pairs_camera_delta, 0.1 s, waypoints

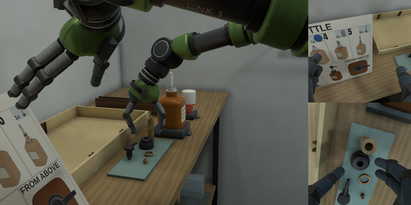R -26 79 1015, 3 96 26, 100 -3 1, 53, tips 0 -36 145, 12 35 147, -12 35 147. L -146 -26 539, -52 64 57, 60 -20 77, 126, tips 0 75 145, 12 -74 147, -12 -74 147. Base. Camera 1188, -3 -97 -26

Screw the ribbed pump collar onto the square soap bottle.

R: position x=+1 y=+19 z=+5 grip=+1 thumb thumb_x=+0 thumb_y=+0 thumb_z=+0 index index_x=+0 index_y=+0 index_z=+0 middle middle_x=+0 middle_y=+0 middle_z=+0 | L: position x=-1 y=+0 z=+0 | base forward=+0 left=-1 turn_left=+0.0
